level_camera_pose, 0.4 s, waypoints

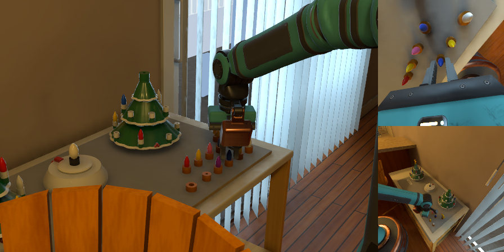R 110 570 1139, 0 100 0, 100 0 6, 22. Camera 613, 1 40 92, 100 -2 0
R528643535500600500600500506022

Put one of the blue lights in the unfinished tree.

R528643535500600500600500506009
